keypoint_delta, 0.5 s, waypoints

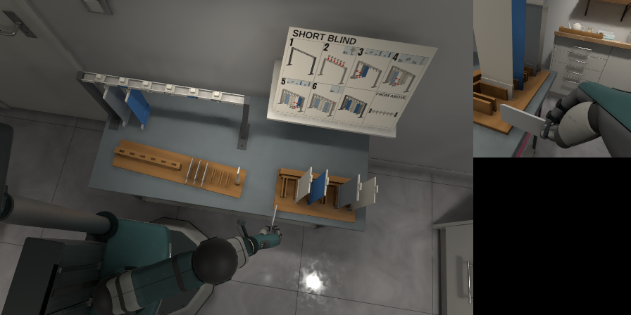R 147 1254 76, 19 84 50, 97 -7 -24, 0, tips 15 42 124, 21 54 125, 4 53 125. Base. Camera 1316, 1 96 27, 100 -1 0

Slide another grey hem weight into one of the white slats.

R499499500500501500500501500t506541474i498473484m501483490 B579500500
